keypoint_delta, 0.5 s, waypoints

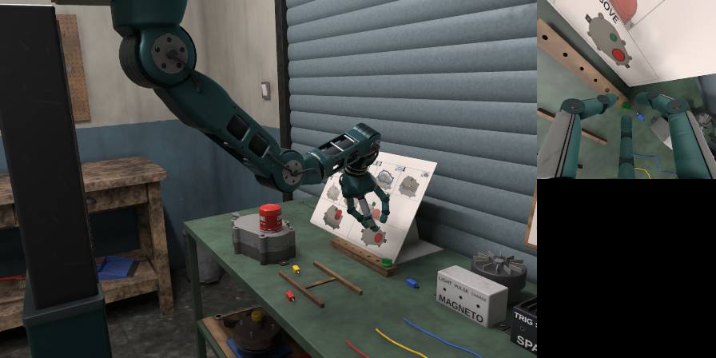R 266 400 1098, 37 93 -2, 67 -28 -69, 34, tips 0 -25 152, 22 13 153, -22 13 153. Base. Camera 520, -1 24 97, 100 5 0

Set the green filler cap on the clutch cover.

R532504475484504491428520469t500500500i500500500m499501500 B500500501
